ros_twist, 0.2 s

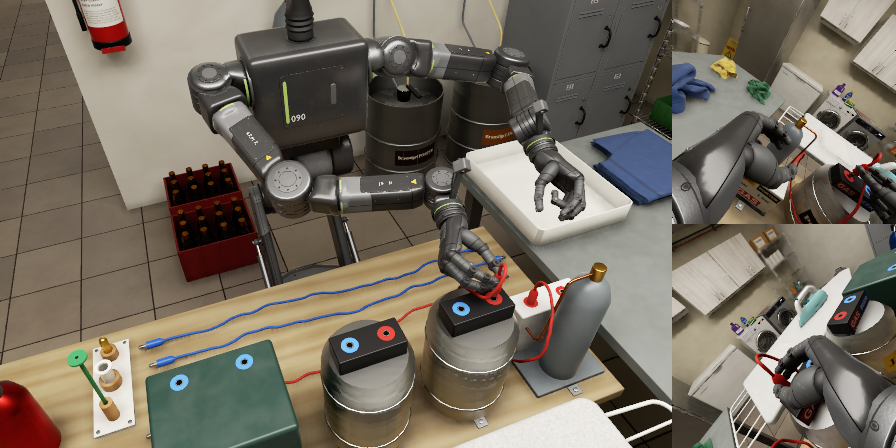R 658 139 320, 88 42 -24, 43 -90 0, 12, tips 13 31 124, 23 58 125, 6 58 125, -10 43 56, -22 42 51. L 543 345 322, 60 -70 -38, -76 -65 0, 30, tips 15 -24 124, 24 -69 125, 6 -69 125, -10 -40 66, -22 -39 60. Base. Camera 1150 -304 1002, -71 23 -67, 34 94 -3

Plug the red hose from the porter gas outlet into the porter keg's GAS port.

right_twist: {linear: {x: 0.006, y: 0.001, z: -0.002}, angular: {x: -0.05, y: 0.01, z: 0.00}}
right_gripper: {position: 0.000}
right_thumb: {thumb_x: 0.000, thumb_y: 0.000, thumb_z: 0.000}
right_index: {index_x: 0.000, index_y: 0.000, index_z: 0.000}
right_middle: {middle_x: 0.000, middle_y: 0.000, middle_z: 0.000}
right_ring: {ring_x: 0.000, ring_y: 0.000, ring_z: 0.000}
right_little: {little_x: 0.000, little_y: 0.000, little_z: 0.000}
left_twist: {linear: {x: 0.000, y: 0.000, z: 0.000}, angular: {x: 0.00, y: 0.00, z: 0.00}}
left_gripper: {position: 0.030}
left_thumb: {thumb_x: 0.000, thumb_y: 0.000, thumb_z: 0.000}
left_index: {index_x: 0.000, index_y: 0.000, index_z: 0.000}
left_middle: {middle_x: 0.000, middle_y: 0.000, middle_z: 0.000}
left_ring: {ring_x: 0.000, ring_y: 0.000, ring_z: 0.000}
left_little: {little_x: 0.000, little_y: 0.000, little_z: 0.000}
cmd_vel: {linear: {x: 0.000, y: 0.000}, angular: {z: 0.00}}
